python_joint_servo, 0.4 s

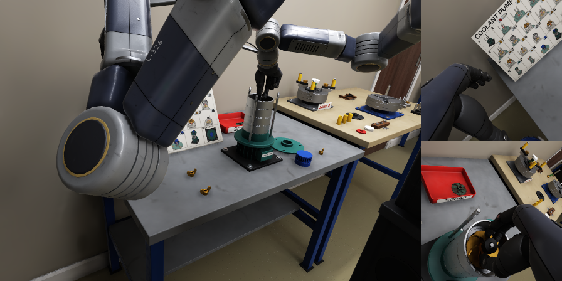R joints 22 61 -85 87 25 -105 106, 524 -125 237, 1 0 -100, 66 -75 0, 27, tips 14 26 124, 23 69 126, 5 67 125, -11 43 56, -22 41 51. L joints 92 41 -67 127 47 -95 8, 383 331 335, 0 0 -100, -100 0 0, 96, tips 15 12 123, 21 -106 124, 4 -106 125, -13 -107 122, -28 -104 102. Torso joints 708. Base. Camera -221 424 491, 81 -40 -43, -41 -91 8
right.servo_j([0.387, 1.058, -1.487, 1.526, 0.429, -1.834, 1.857])
right.gripper.move(0.027)
right.move_thumb(0.014, 0.026, 0.124)
right.move_index(0.023, 0.069, 0.126)
right.move_middle(0.005, 0.067, 0.125)
right.move_ring(-0.011, 0.043, 0.056)
right.move_little(-0.022, 0.041, 0.051)
left.servo_j([1.603, 0.711, -1.167, 2.220, 0.824, -1.651, 0.133])
left.gripper.move(0.096)
left.move_thumb(0.015, 0.012, 0.123)
left.move_index(0.021, -0.106, 0.124)
left.move_middle(0.004, -0.106, 0.125)
left.move_ring(-0.013, -0.107, 0.122)
left.move_little(-0.028, -0.104, 0.102)
torso.move(0.708)
base.move(0.000, 0.000, 0.000)

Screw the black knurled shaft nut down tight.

right.servo_j([0.747, 1.161, -1.703, 1.745, 0.559, -1.206, 1.140])
right.gripper.move(0.029)
right.move_thumb(0.015, 0.025, 0.124)
right.move_middle(0.006, 0.068, 0.125)
right.move_ring(-0.010, 0.041, 0.060)
right.move_little(-0.021, 0.039, 0.056)
left.servo_j([1.603, 0.711, -1.168, 2.218, 0.823, -1.650, 0.132])
